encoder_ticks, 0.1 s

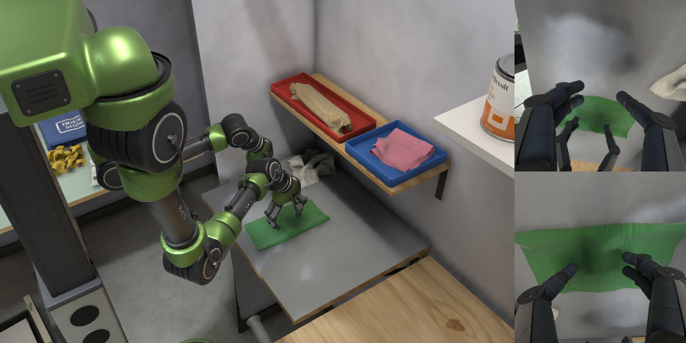R joints -33 3 88 -22 -57 -140, 489 9 932, 0 4 -100, -100 -1 0, 64, tips 0 -42 146, 12 39 146, -12 40 147. L joints -12 -5 105 -9 -62 -158, 487 141 978, -2 -8 -100, 99 12 -3, 46, tips 0 32 146, 12 -31 147, -12 -31 147. Torso joints 816. Base. Camera -50 -884 1997, 35 68 -64, 86 -50 -7
1671,2086,3050,1795,1394,451,64,0,-42,146,12,39,146,-12,40,147,1915,1987,3246,1944,1341,249,46,0,32,146,12,-31,147,-12,-31,147,816,0,0,2048

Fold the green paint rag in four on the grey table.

1695,2077,3067,1834,1402,425,49,0,-34,146,12,34,146,-12,32,146,1902,1994,3225,1969,1359,252,46,0,32,146,12,-31,147,-12,-31,147,816,0,0,2048
